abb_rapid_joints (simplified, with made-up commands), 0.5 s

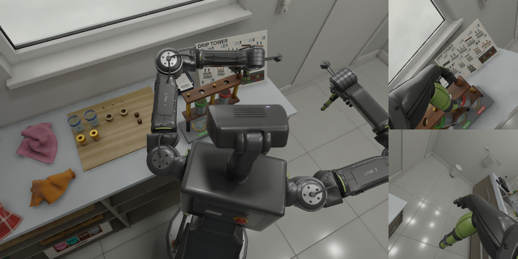R joints 113 61 -97 106 -113 104 -88, 489 -373 1134, -1 1 -100, 58 -82 -1, 96, tips 15 -12 123, 21 106 124, 4 106 125, -13 107 122, -28 104 102. L joints 114 15 -97 90 76 -94 97, 531 32 1150, 1 0 -100, -91 -42 -1, 46, tips 15 -16 124, 23 -77 125, 6 -77 125, -10 -40 65, -22 -39 59. Torso joints 456. Base. Camera -262 68 1941, 51 10 -85, 23 -97 3
T_ROB_R: MoveAbsJ [112.6,61.2,-96.5,106.0,-113.1,103.9,-87.7], v10, fine, tool0;
T_ROB_R: g_MoveTo 96.0;
T_ROB_R: Set_thumb [15.0,-12.0,123.1];
T_ROB_R: Set_index [21.1,105.6,124.2];
T_ROB_R: Set_middle [4.0,106.3,125.3];
T_ROB_R: Set_ring [-12.5,106.7,121.6];
T_ROB_R: Set_little [-28.2,104.4,102.2];
T_ROB_L: MoveAbsJ [114.4,14.7,-97.2,90.2,76.2,-94.4,97.2], v10, fine, tool0;
T_ROB_L: g_MoveTo 46.1;
T_ROB_L: Set_thumb [15.2,-16.0,123.6];
T_ROB_L: Set_index [23.5,-77.3,125.2];
T_ROB_L: Set_middle [6.1,-76.8,124.9];
T_ROB_L: Set_ring [-9.8,-39.8,64.5];
T_ROB_L: Set_little [-21.6,-39.1,58.5];
Set_torso [455.6];
Set_base [0.0,0.0,0.0];

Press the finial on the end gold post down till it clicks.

T_ROB_R: MoveAbsJ [112.5,60.9,-96.6,105.6,-113.1,103.8,-87.8], v10, fine, tool0;
T_ROB_L: MoveAbsJ [112.9,14.9,-97.8,92.0,75.1,-94.0,99.2], v30, fine, tool0;
T_ROB_L: g_MoveTo 44.8;
T_ROB_L: Set_thumb [15.2,-17.1,124.6];
T_ROB_L: Set_index [23.4,-77.2,125.2];
T_ROB_L: Set_middle [6.1,-77.3,124.8];
T_ROB_L: Set_ring [-9.9,-40.2,65.5];
T_ROB_L: Set_little [-21.4,-39.0,59.6];
Set_base [0.0,-0.2,0.0];
